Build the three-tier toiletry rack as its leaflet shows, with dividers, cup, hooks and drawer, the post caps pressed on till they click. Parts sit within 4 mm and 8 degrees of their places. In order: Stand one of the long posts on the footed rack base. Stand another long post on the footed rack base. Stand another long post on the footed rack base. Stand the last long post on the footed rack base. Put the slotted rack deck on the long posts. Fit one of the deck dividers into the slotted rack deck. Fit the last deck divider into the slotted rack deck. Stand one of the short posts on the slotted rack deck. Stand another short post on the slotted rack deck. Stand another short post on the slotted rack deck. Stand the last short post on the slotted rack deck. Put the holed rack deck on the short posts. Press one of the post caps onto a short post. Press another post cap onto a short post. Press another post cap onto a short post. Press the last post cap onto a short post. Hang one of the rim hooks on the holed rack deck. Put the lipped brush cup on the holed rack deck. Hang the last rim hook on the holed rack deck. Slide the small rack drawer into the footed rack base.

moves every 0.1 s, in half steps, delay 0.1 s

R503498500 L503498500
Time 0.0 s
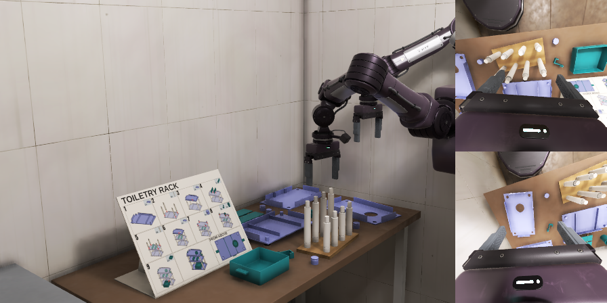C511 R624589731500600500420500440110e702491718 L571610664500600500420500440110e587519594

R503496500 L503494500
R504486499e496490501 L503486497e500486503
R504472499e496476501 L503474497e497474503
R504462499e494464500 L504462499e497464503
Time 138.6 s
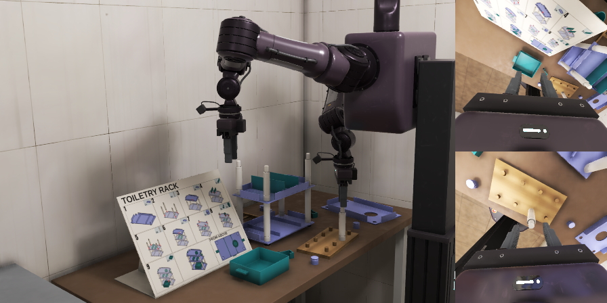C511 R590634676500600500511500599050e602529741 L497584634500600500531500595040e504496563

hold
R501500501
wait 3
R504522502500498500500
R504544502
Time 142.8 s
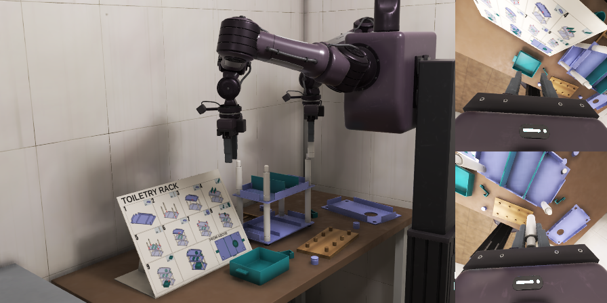C511 R567583711500600500517500599020e626490748 L497584634500600500531500595040e504496563

R453436568e497456479
R452444575503504500500e486458475
R450458579e474474480
R452488575500502500500e464496489
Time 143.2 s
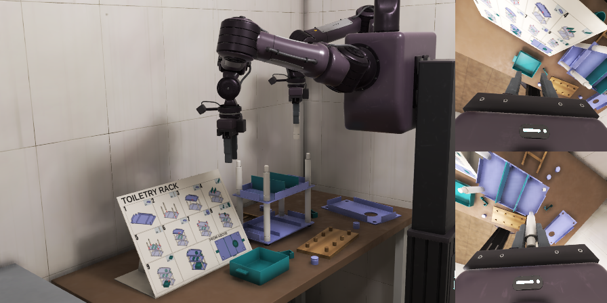C511 R556569727500600500519500598020e627480743 L497584634500600500531500595040e504496563

R458520567500502500500e458512495
R466554555501502501500e459534505
R475582538501502501500e460552512
R487600522501502501500e462556512
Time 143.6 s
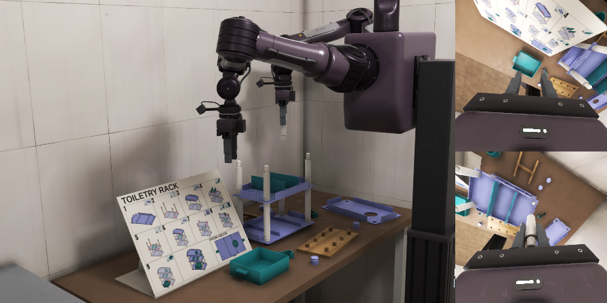C511 R546579742501600499521500598020e617485743 L497584634500600500531500595040e504496563

R497606511501502501500e467560511
R501604504501502501500e475570514
R503596500e477568510
R503574497
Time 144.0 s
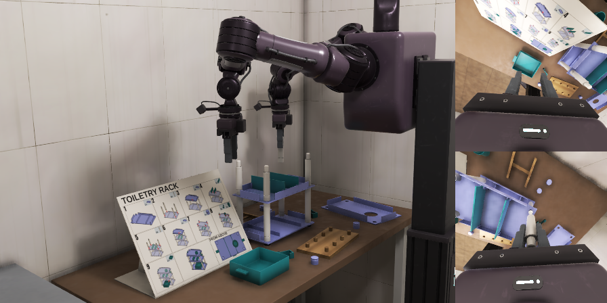C511 R544602744501600500522500598020e611499745 L497584634500600500531500595040e504496563

R503548497
R503522497
hold
hold
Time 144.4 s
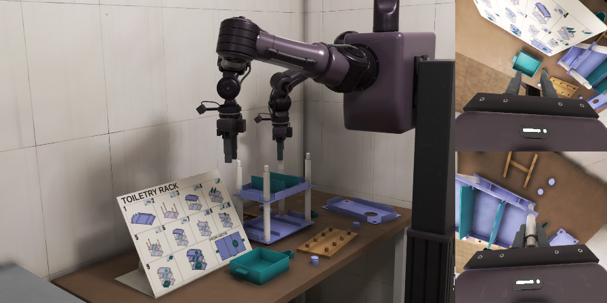C511 R545609743500600500522500598020e610503746 L497584634500600500531500595040e504496563

R503498500
hold
hold
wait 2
R504500499500502500500
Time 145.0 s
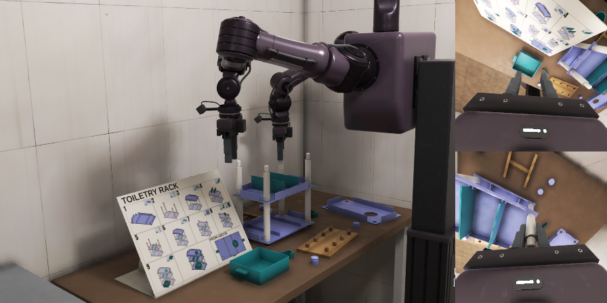C511 R544609743500600500522500598020e610503746 L497584634500600500531500595040e504496563

R504502499
R504506499
R503508497
R501510499
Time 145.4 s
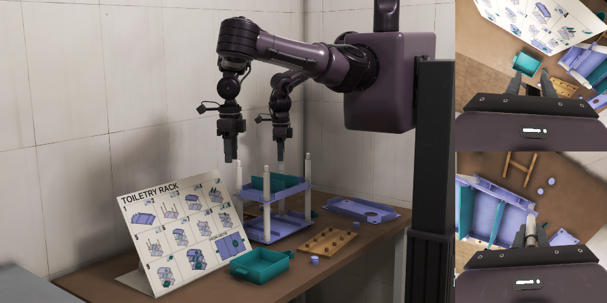C511 R545609743500600500523500597020e610503746 L497584634500600500531500595040e504496563

R503510500
R504508499501500501500
R503508500
R503508500
